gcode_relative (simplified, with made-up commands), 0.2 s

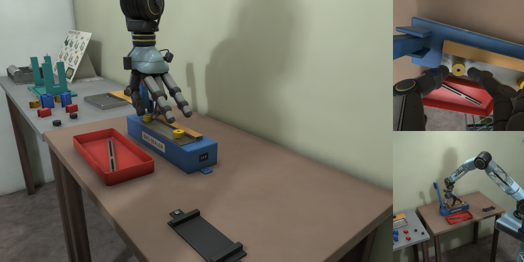R 756 197 100, 0 0 -100, -10 -100 0, 33, tips 0 -30 176, 30 125 157, 0 27 178, -30 123 158. Camera 171 -388 355, 76 54 -36, 58 -81 1

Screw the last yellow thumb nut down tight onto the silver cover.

G91 G1 X-0.3 Y-0.6 Z-0.1 A0.0 B-0.1 C18.8 S28.1
M100 (thumb) 0.0 3.9 -0.1
M100 (index) 0.0 1.1 -0.5
M100 (middle) 0.0 -3.7 0.1
